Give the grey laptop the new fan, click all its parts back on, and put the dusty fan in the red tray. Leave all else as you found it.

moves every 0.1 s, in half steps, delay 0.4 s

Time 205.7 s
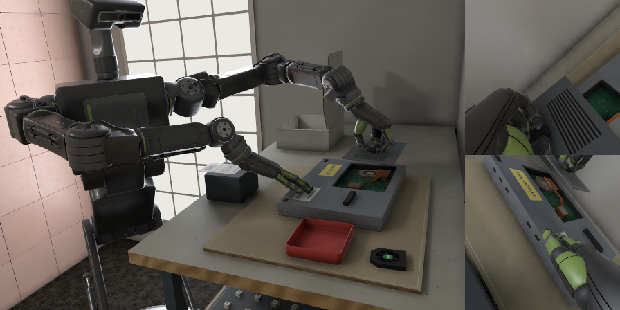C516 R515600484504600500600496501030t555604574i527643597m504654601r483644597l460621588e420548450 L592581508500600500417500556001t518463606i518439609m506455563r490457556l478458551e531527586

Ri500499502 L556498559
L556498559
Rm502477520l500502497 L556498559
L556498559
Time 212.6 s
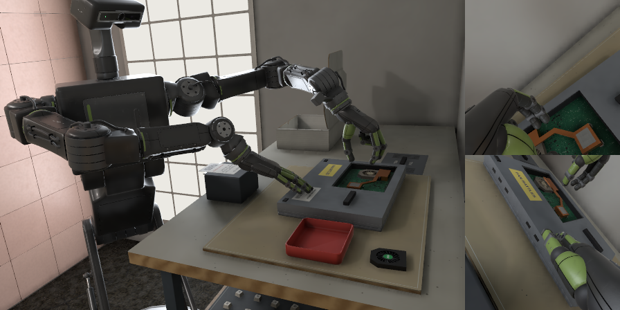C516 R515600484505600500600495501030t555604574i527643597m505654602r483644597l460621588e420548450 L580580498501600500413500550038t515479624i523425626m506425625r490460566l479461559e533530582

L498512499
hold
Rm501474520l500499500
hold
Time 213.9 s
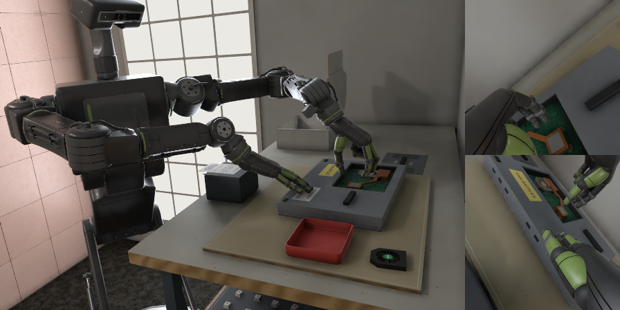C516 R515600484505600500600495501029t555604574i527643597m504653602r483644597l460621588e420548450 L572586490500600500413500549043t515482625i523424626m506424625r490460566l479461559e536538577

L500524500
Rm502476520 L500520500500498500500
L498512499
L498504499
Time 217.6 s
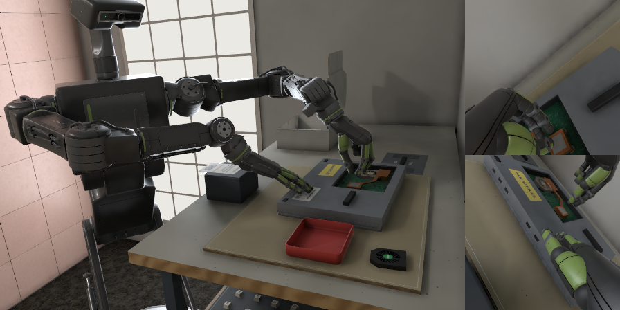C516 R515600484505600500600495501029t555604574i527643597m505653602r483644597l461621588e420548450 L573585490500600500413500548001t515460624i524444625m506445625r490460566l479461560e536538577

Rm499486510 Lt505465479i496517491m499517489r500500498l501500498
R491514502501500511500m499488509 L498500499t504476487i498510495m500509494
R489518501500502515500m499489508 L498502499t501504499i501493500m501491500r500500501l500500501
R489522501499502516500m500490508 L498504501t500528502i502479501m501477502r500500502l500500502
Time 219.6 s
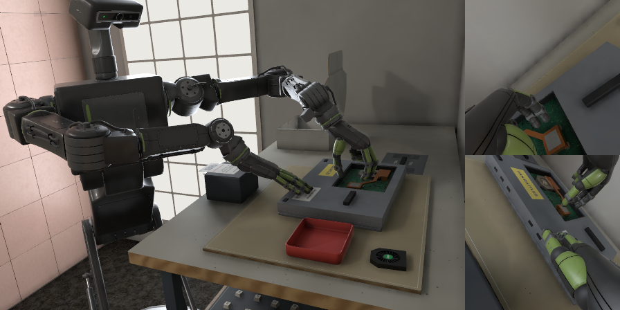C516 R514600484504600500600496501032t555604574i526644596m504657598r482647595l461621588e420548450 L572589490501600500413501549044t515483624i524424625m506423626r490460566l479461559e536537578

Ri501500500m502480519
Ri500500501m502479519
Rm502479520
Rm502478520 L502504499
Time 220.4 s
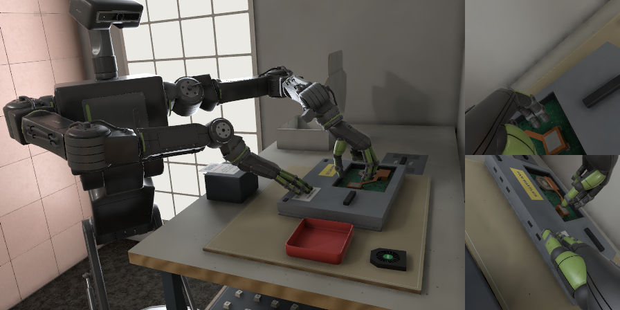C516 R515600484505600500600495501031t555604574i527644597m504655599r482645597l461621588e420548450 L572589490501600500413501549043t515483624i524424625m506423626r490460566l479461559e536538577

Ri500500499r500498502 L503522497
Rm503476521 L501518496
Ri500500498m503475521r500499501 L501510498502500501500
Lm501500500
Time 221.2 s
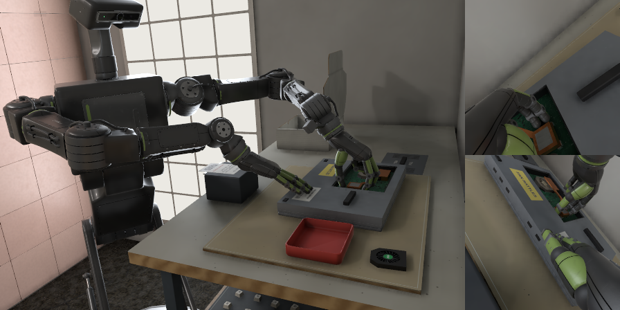C516 R515600484505600500600495501030t555604574i527643598m504655600r482645598l461621588e420548450 L573596490500600500413500549043t515482624i524424625m506423625r490460566l479461559e536539577

Ri500503494 Lt500496500i500504500m500505500
Ri500504493m503474522 Lt500496500i500499500m500505500
Ri500504492r500499501 Lt500496500m500505500
Ri500502497m503473522 Lt500495500m500499500
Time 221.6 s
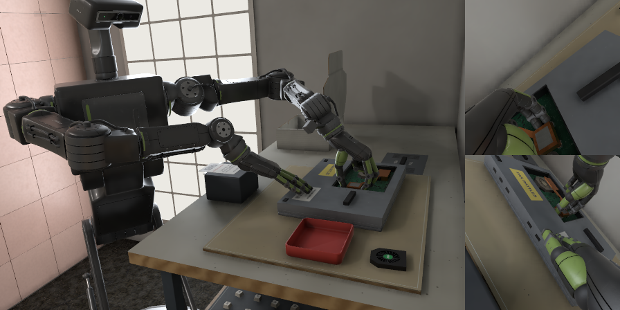C516 R515600484505600500600495501030t555604574i527643598m504654601r483645598l461621588e420548450 L573596490500600500413500549038t515480624i524427625m507427625r490460566l479461559e536539577

Lt500495499i499503500m500503499
Ri500497504r500499501l500499500 Lt502473491i498514497m499514495r500500498l500500499
Ri500497504m502472523 Lt505455478i497524493m499525489r500500497l500500497
Lt507448470i497528490m498529486
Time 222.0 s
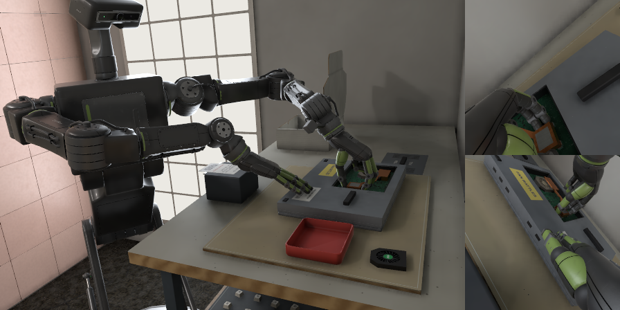C516 R515600484505600500600495501032t555604574i527646594m505655600r483645598l461621588e420548450 L573596490500600500413500549033t515477625i524427625m507430626r490460566l479461559e536539577

Rl499504495 Lr500500497
Rr499499500 Lt507448469i497526490m496530485r500500497l501499498
Ll501499498
Lr500500497l501499498
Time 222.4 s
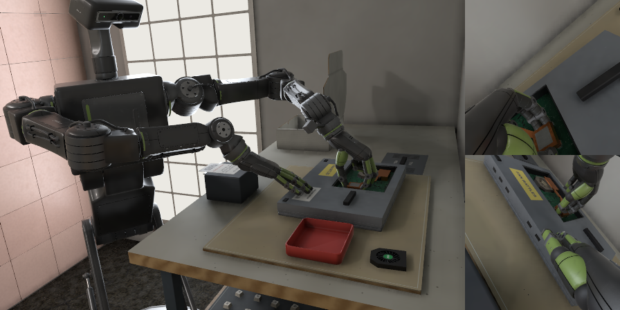C516 R515600484505600500600495501031t555604574i527644596m505654601r483645598l461619591e420548450 L573596490500600500413500549027t515474624i523431624m507431625r490460564l479461557e536539577

Rr500501500 L501502498l500500498
Rr500501499 L501498498r500499497l500500498
Rr500500501 L501494498
Rm503471523r500500501 L501490498r500499498l500499498
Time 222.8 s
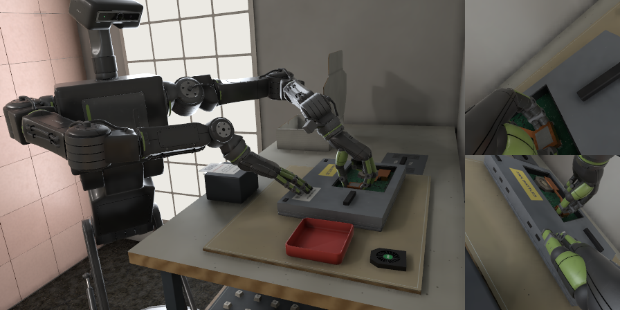C516 R515600484505600500600495501030t555604574i526643597m504654601r482644597l461620588e420548450 L573596490500600500413500549027t515473624i521431624m507431625r490460561l479460555e536539577

L501484498
L501480498
L501474498r500499499l500499499
L500484500
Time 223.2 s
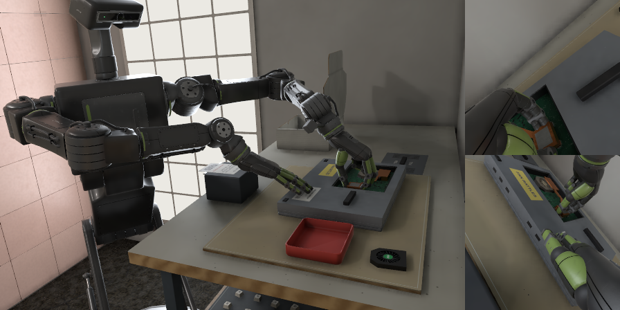C516 R515600484505600500600495501030t555604574i526643597m504654601r482645597l461621588e420548450 L573596490500600500413499549027t515473624i521431624m507431625r490459558l479460553e536539577

L500486500
L501484498r499498499
Rm502472523 L501478498
R490532497 L501474498
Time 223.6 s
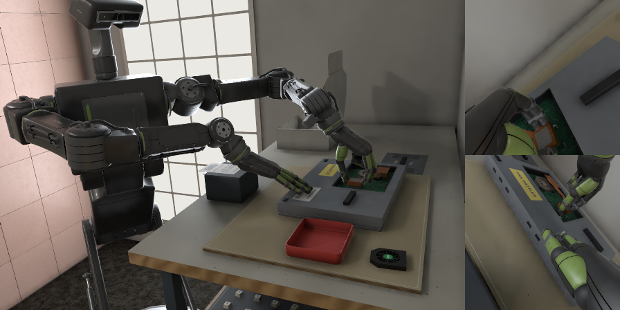C516 R515600484505600500600495501030t555604574i526643597m505654601r482645597l461621588e420548450 L573592490500600500413500549027t515473624i521431624m507431625r490459557l478458551e536539577

L501470498
Rr501497503 L501472498
Rm502471523 L502474499
Rr501498501 L502478499
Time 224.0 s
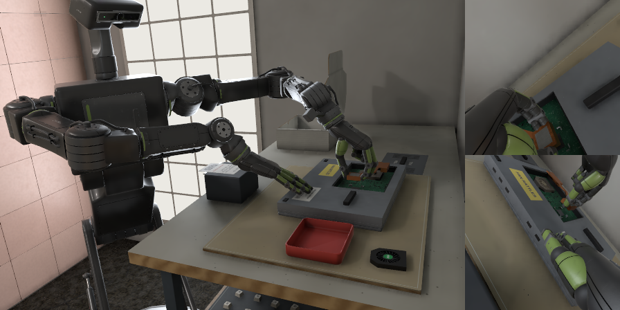C516 R515600484505600500600495501030t555604574i526643597m505654601r482645598l461621588e420548450 L573588490499600500413499549027t515473624i521431624m507431625r490457556l478458551e536538577

Rr500501498 L501484498
Rm502471523
Rr500500499
hold
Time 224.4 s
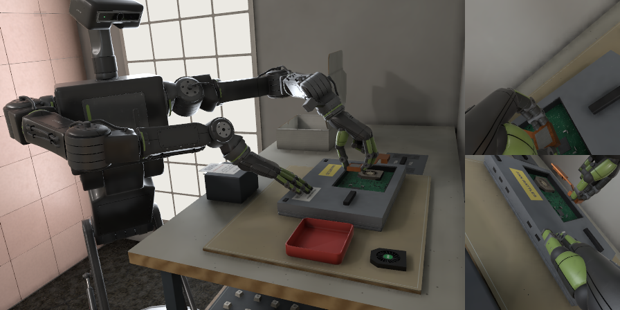C516 R515600484505600500600495501030t555604574i526643597m504654601r482644598l461621588e420548450 L573582490499600500413499549027t515473624i521431624m507431625r489457556l478458551e536538577

Rr500500501
R490526497r500500501 L496500501t505452473i500523492m498527486
R490510497r500500501 L479500507t503458479i501520494m498524489
R490490497m502471523l500499500 L460500516t502465485i501515496m498520491
R490470497 L443498523501498498500t502470489i500511498m498518493
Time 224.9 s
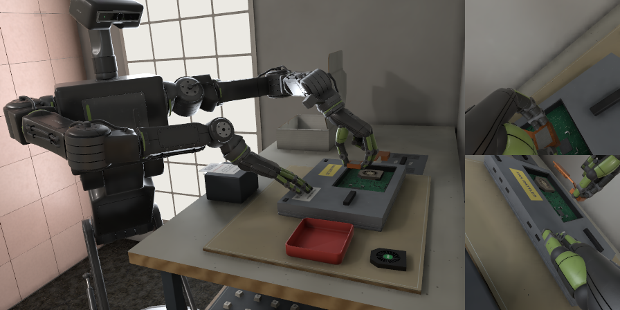C516 R515600484505600500600495501030t555604574i526643597m504654601r483644597l461621588e420548450 L573581490499600500413499549027t515473624i521431624m507431625r489457556l478458551e536538577

R488454499m501474518 L428496527t502473490i500509498m499516493
R486444498m500478513l499504495 L418496533t502475491m499516494
R481438493500502508500m499490505 L417500535t502476492i499508498
R468444482501504504500m498514492 L425510531t502477493
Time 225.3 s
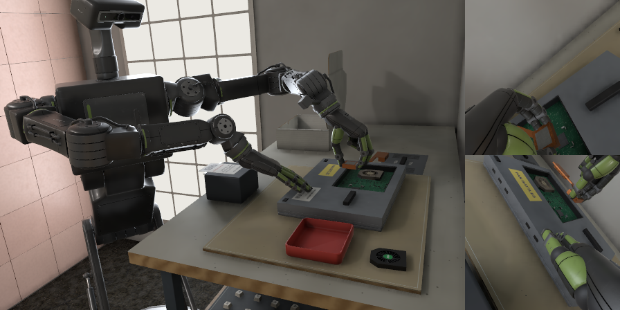C516 R515598484502600499600498501028t555604574i526643597m506650606r483645598l461621588e421546450 L569581492499600500413499549027t514473624i524431625m506431626r489457556l478458551e535534580

R448458471501506502500m498523486e464460465 L441522525t502478493m500515494
R431474458499508502500m499521485e443462451 L465532513i500507499
R419484450499508502500m500512490e432478445 L484534504t502478494m500514495
R413488446500508500500m500507493e424488445 L494526500t502479494
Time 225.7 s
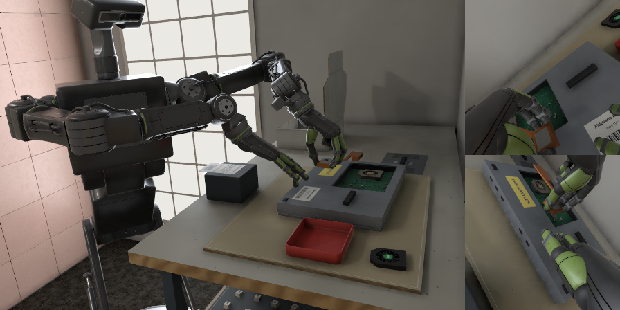C516 R513586483495600500600505500015t555604574i527643597m506623624r483645598l461620589e421539450 L553581498501600500413501548028t514474624i525430625m505431626r489457556l478458551e530523586

R413488448500510500500m500506493 L498520499t501487497i499504499m500509497
R413488448500510500500 L498514499t500498500i499501500m500502500
R414486451500508500500 L498510501t500501500i500498500m500498500
R415486449500508500500 L497504503500500500500t500503500i500496500m500496500
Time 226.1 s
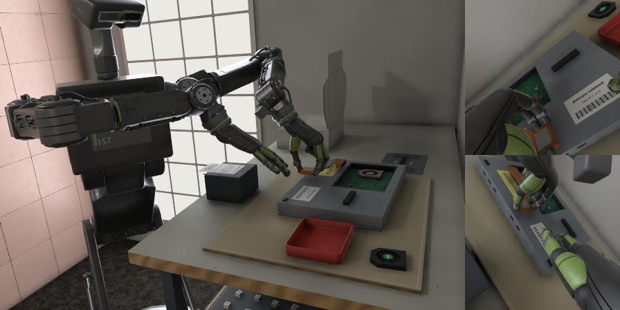C516 R499580475494600500600506495027t555604574i527643597m504647609r483645598l461621588e409532440 L545588501501600500413501548028t514474624i525430625m505431626r489457556l478458551e528521588

R413488448499510502500 Lt500507499i500491500m500491500r500501501l500501501
R415488449501510502500 Lt501508499i500490500m500490500r500501502
R417488449500510500500 Lt501506500i499490500m501490501r500502506l500501504
R415488447500508500500 Lt501502501i499493500r500501504l501502506
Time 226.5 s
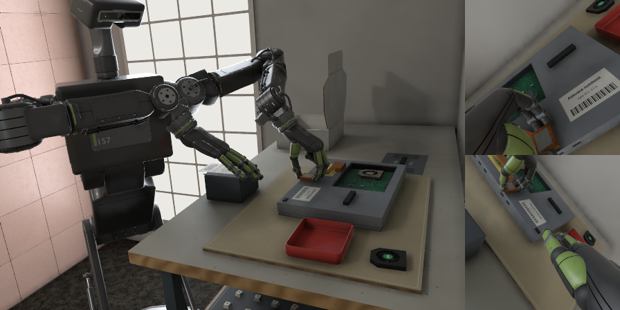C516 R481578463496600500599504488030t555604574i527643597m505653602r483645598l461621588e391530430 L545591501501600500413501549031t514477625i524430625m506431625r489457556l478458551e529522587

R415488447500508500500 L500502500i499495500m501495501r500501507
R415486447500510500500 Ll500500503
R415486447499510502500 Li500499500r500501503l500500502
R415486447499508502500 Li500501500r500500502
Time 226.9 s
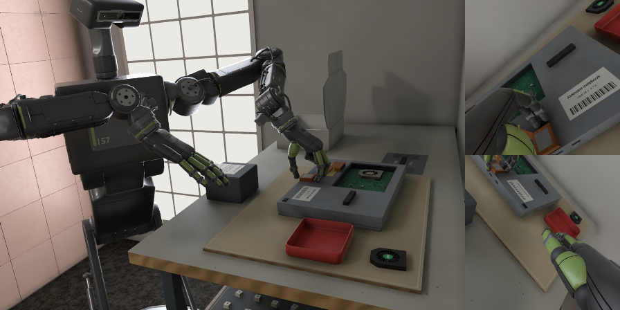C516 R462575452496600501598504480030t555604574i527643597m505653602r483645598l460621588e371529425 L545591501501600500413501549047t514484624i524421625m506423625r490458558l478459552e529521587

R417488449500508500500
R419490450500510500500 Li500502501l501500501
R424490453500508500500 Li500503501m500497502
R438490462500506500500
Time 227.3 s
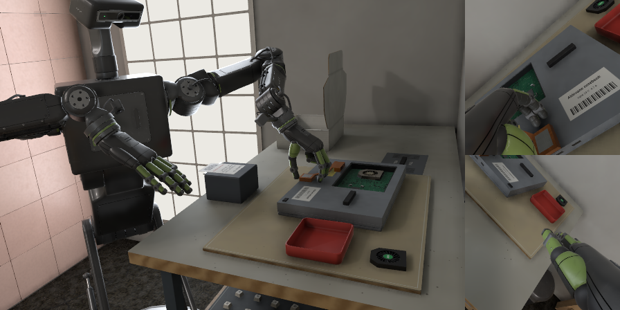C516 R444572441496600501596504474030t555604574i527643597m505653602r483645598l460621588e349530425 L545591501501600500413501549049t515484625i523417625m506422625r490459565l478460558e529522587

R452492470500506500500e456496523 Li501504500l500501501
R467494478 Lm501499501
R480496488499502502500
R491498495 Li500502500
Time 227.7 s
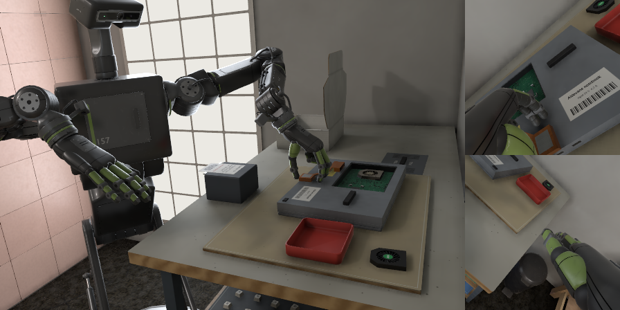C516 R427570430497600501595503468030t555604574i527643597m505653602r483645598l460621588e330532431 L545591501501600500413501548050t515484625i523417626m506421625r490459566l479460559e529521587

Lm500500501
Rl500499500
hold
L498504501m500500501
